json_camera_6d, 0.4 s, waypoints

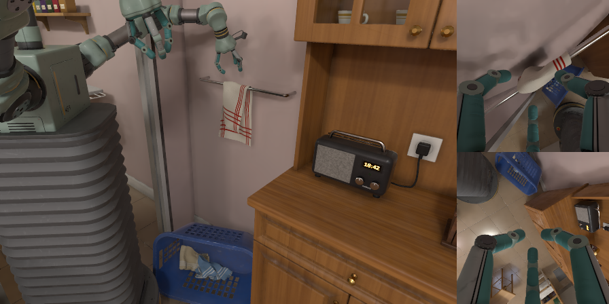R -171 -252 719, 26 76 59, 96 -14 -24, 30, tips 0 -22 146, 20 11 146, -20 11 147. L 20 -388 1314, 30 68 67, 67 35 -66, 76, tips 0 46 147, 40 -23 147, -40 -23 147. Camera 1400, 0 -90 -43
{"right": {"position": [-0.171, -0.252, 0.719], "rotation": [0.098, -0.631, 0.769, 0.960, -0.143, -0.240], "gripper": 0.030, "thumb": [0.000, -0.022, 0.146], "index": [0.020, 0.011, 0.146], "middle": [-0.020, 0.011, 0.147]}, "left": {"position": [0.020, -0.388, 1.314], "rotation": [0.682, -0.642, 0.351, 0.667, 0.349, -0.658], "gripper": 0.076, "thumb": [0.000, 0.046, 0.147], "index": [0.040, -0.023, 0.147], "middle": [-0.040, -0.023, 0.147]}}

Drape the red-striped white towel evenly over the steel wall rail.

{"right": {"position": [-0.171, -0.252, 0.719], "rotation": [0.098, -0.632, 0.769, 0.960, -0.143, -0.240], "gripper": 0.029, "thumb": [0.000, -0.023, 0.146], "index": [0.020, 0.011, 0.146], "middle": [-0.020, 0.011, 0.147]}, "left": {"position": [0.030, -0.354, 1.334], "rotation": [0.898, -0.427, 0.103, 0.353, 0.560, -0.749], "gripper": 0.077, "thumb": [0.000, 0.046, 0.147], "index": [0.040, -0.023, 0.147], "middle": [-0.040, -0.023, 0.147]}}
